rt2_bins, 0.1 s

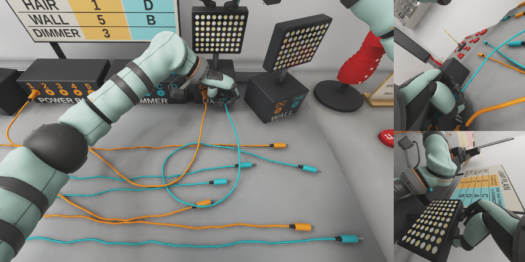R 716 -53 1041, 56 -14 -82, 26 97 1, 8, tips 14 25 90, 15 54 92, 5 36 63. L 619 -83 836, 0 -26 -97, 0 97 -26, 0, tips 15 -32 89, 16 -44 90, 5 -36 57. Base. Head 0 34. Camera 243 0 1203, 61 0 -79, 0 -100 0

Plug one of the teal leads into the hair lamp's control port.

0 128 128 128 128 128 128 224 128 128 128 128 128 128 128 128 128 129 128 128 128 128 128 255 128 128 128 128 128 128 128 128 128 128 128 128 128 128
